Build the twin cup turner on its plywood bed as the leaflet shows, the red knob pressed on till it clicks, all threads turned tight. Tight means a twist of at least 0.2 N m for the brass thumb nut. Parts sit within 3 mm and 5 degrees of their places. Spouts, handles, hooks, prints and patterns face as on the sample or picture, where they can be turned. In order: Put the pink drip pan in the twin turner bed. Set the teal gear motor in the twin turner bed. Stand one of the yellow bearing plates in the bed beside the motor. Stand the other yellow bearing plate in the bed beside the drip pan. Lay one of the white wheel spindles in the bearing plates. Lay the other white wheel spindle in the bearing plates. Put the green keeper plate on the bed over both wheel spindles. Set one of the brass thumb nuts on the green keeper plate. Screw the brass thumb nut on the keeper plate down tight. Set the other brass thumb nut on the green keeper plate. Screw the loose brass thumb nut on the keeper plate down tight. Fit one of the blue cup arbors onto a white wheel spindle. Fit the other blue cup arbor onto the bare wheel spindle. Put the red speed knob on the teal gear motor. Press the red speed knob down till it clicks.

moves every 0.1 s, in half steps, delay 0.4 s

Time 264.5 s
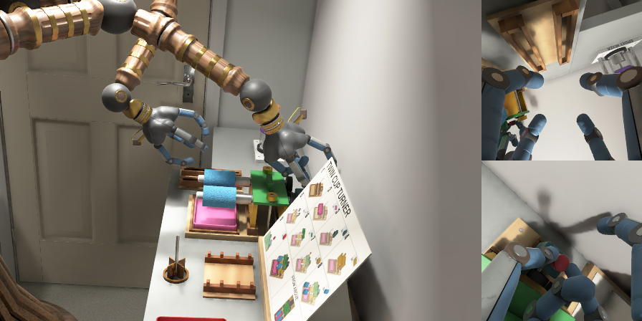C526 R558670580557582503502502400019t500480679i577500680m501519680r526500613e423574604 L481674631581554520458531585076t500548678i548500678m500452678r453500679e449560682

R498498498500502500500
hold
R496500499
R496506501498500500500
R496508501496500499500
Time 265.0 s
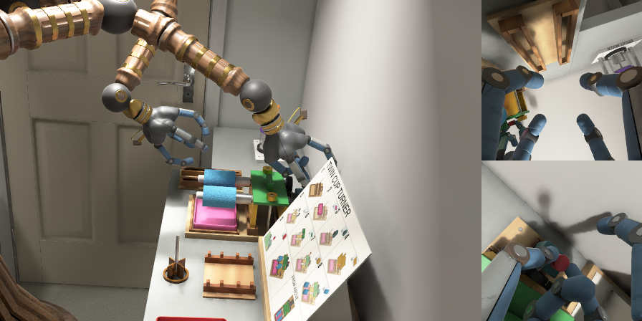C526 R558670579557582503502502400019t500480679i577500680m501519680r526500613e424574604 L481674631581554520458531585076t500548678i548500678m500452678r453500679e449560682

R496508501496500499500
R496508499
R498510500
R498510498
R496510497
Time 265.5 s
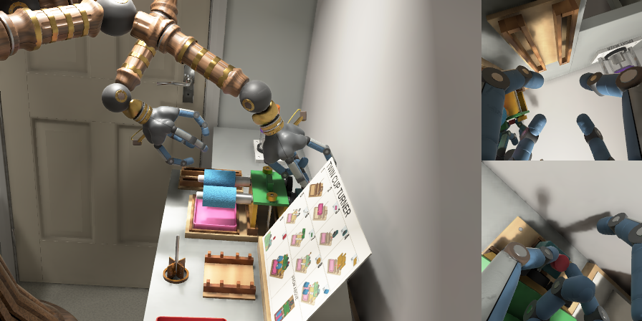C526 R558672580557582501501500400019t500480679i577500680m501519680r526500613e423576605 L481674631581554520458531585076t500548678i548500678m500452678r453500679e449560682

R496508497
hold
hold
Rt500490498i483500499m500507500
Ri486500500
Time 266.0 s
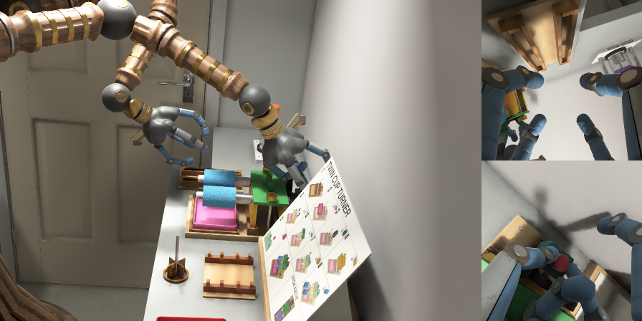C526 R558675580557582500501499400019t500480679i577500680m501519680r526500613e423578605 L481674631581554520458531585076t500548678i548500678m500452678r453500679e449560682

Rt500490498i487500501m499507500
R498498498t500490501i489500501m499508500
Rt500495502i489500501m499507500
Rt500499502i488500500
Ri488500499
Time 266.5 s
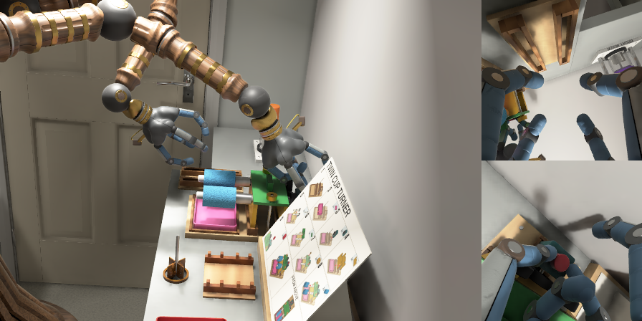C526 R558675580557582500501499400029t500474677i566500680m502522679r526500613e423578605 L481674631581554520458531585076t500548678i548500678m500452678r453500679e449560682

Ri487500499
Rt500501500i488500498
Ri488500498
hold
hold
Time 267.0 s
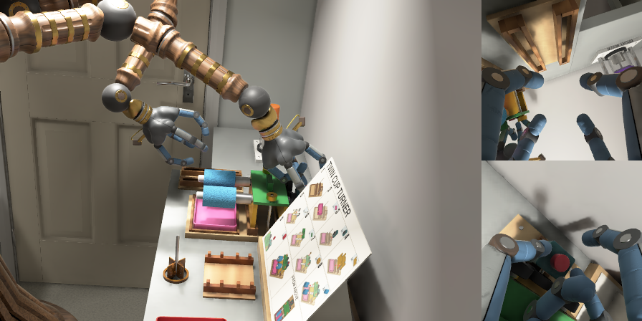C526 R558675580557582500501499400045t500467679i550500681m500531679r526500613e423578604 L481674631581554520458531585076t500548678i548500678m500452678r453500679e449560682

R497480495500500502500
R499464494499500504500e507482491
R500468490500500514500
R501482482500500524500
R504490474500500528500
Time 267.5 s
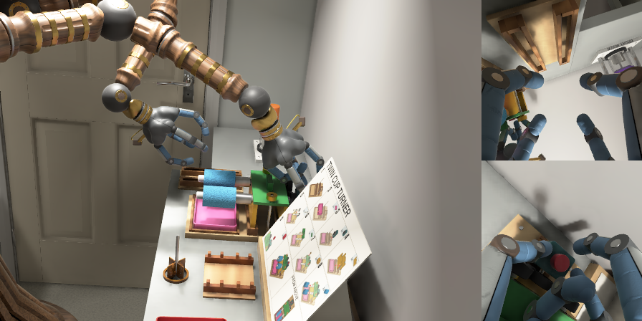C526 R558675580557582500501499400044t500468679i535500679m500532679r526500613e423578604 L481674631581554520458531585076t500548678i548500678m500452678r453500679e449560682

R506492475501500531500
R504492476501500531500
R501492478500500528500
R500498484501500522500e548514439
R500506486502500514500
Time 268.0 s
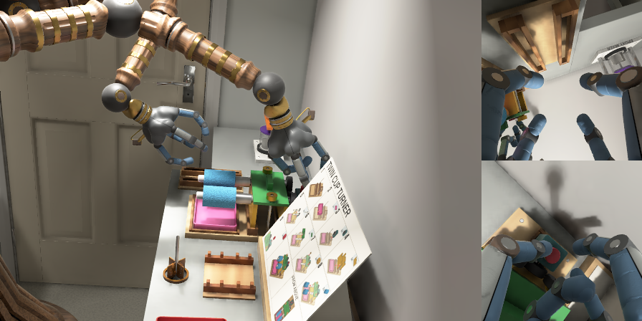C526 R558669577544590500502499400044t500468679i535500679m500532679r526500613e429575598 L481674631581554520458531585076t500548678i548500678m500452678r453500679e449560682

R497512491501500506500
R497518495
R498518500
R497522495
R497526493t500497502
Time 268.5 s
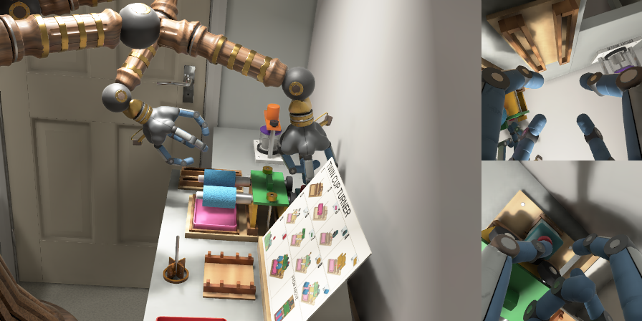C526 R559670572522598500502499400044t500468679i535500679m500532679r526500613e441577585 L481674631581554520458531585076t500548678i548500678m500452678r453500679e449560682

R499530494t500493503
R499528494498500502500t500490505
R497528491t500486507
Rt500484508
Rt500484508
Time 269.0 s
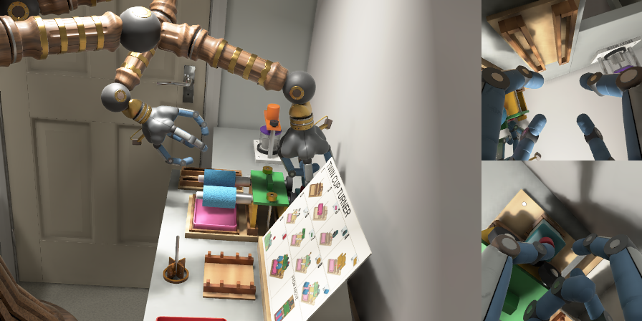C526 R559672573522598501502501400039t500473676i535500679m500532679r526500613e442579584 L480674631581554520458531585076t500548678i548500678m500452678r453500679e449560682

R497524493t500493503i501500500m500504499r487500530
R497510495t500486503i506500501m500509500r441500562
R495490495t500478502i512500500m500514499r440500556
R491466493t500470502i516500500m500517500r441500534e495484505
R485444490497496495500r463500512e490466513
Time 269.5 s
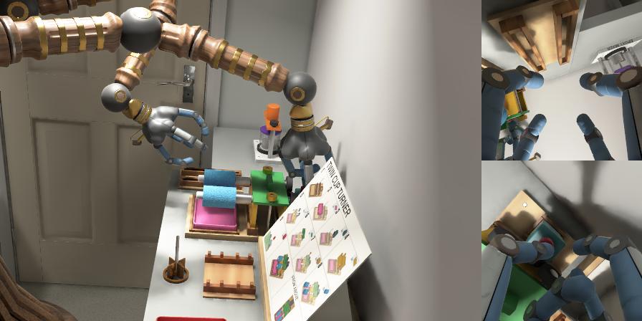C526 R559672572521598503502502400041t500471677i535500679m500532679r526500613e443579583 L480674631581554520458531586076t500548678i548500678m500452678r453500679e450561682

R469432477499492492500t500496500e474448526
R451436462502490490500t500505500e465436531
R439454448502486486500t500507500r497500500e461434530
R434474439502484484500e464440523
R427488434504484484500e470440512
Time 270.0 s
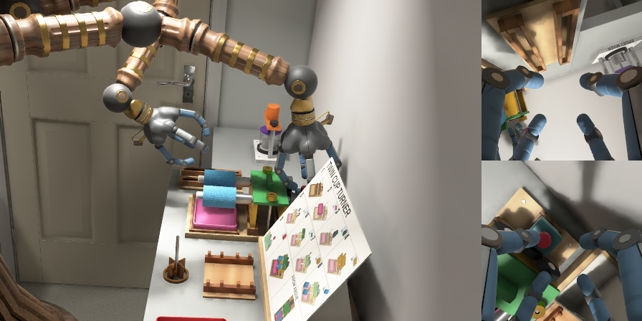C526 R558666571522598501503500400087t500442679i549500679m500549679r458500677e440574586 L481675631581555520458531585076t500548678i548500678m500452678r453500679e449560682

R422494431504482484500e474464514
R422496429505480483500e480484513
R421498431505480483500e487510516
R422498429505480483500e499516508
R422500429503480482500e509506493
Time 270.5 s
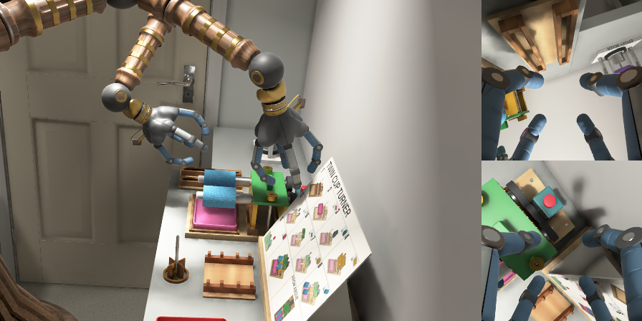C526 R542655557535593508517503401084t500448679i552500679m500552679r449500679e428553594 L481674631581554520458531585076t500548678i548500678m500452678r453500679e449560682

R422502427505482483500e521500479
R424502430505480483500e533504469
R427502434504480484500e540510464
R432502439504484486500e543514458
R445502451504486488500e541516458
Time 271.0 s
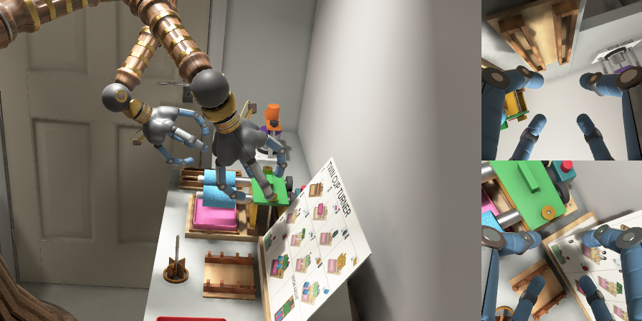C526 R521654539548585520535502407084t500448679i552500679m500552679r448500679e424551597 L481674631581554520458531585076t500548678i548500678m500452678r453500679e449560682

R459502463503488492500e533512467
R475500478503494496500
hold
hold
hold
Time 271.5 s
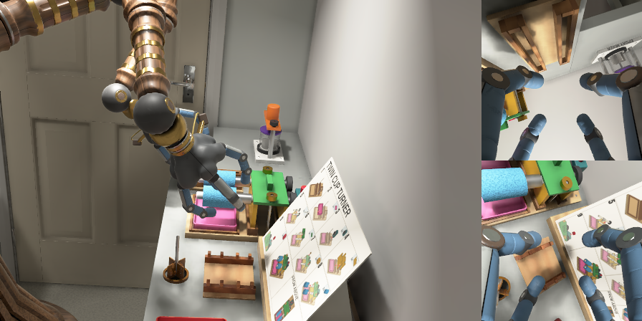C526 R501654521557575532551498414084t500448679i552500679m500552679r448500679e435553586 L481674631581554520458531585076t500548678i548500678m500452678r453500679e449560683

hold
hold
hold
hold
hold
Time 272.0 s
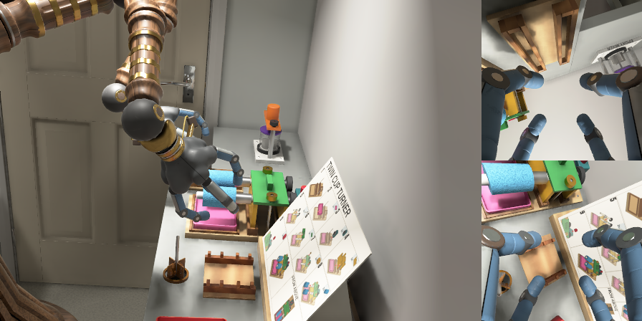C526 R500654520557575534552498415084t500448679i552500679m500552679r448500679e436553585 L481674631581554520458531585076t500548678i548500678m500452678r453500679e449560683

hold
hold
hold
hold
hold
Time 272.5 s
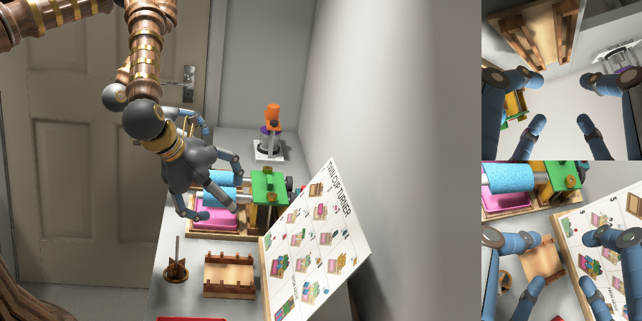C526 R500654520557575534552498415084t500448679i552500679m500552679r448500679e436553585 L481674631581554520458531585076t500548678i548500678m500452678r453500679e449560683

hold
hold
hold
hold
hold
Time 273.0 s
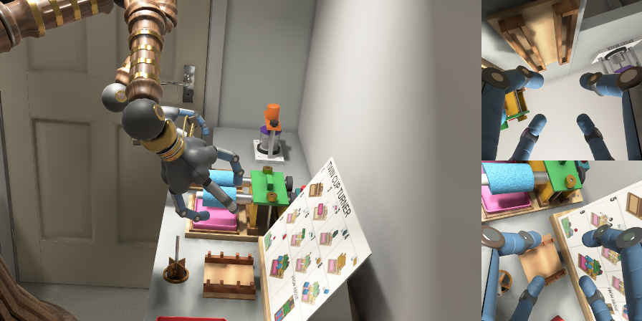C526 R500654520557575534552498415084t500448679i552500679m500552679r448500679e436553585 L481674631581554520458531585076t500548678i548500678m500452678r453500679e449560683

done
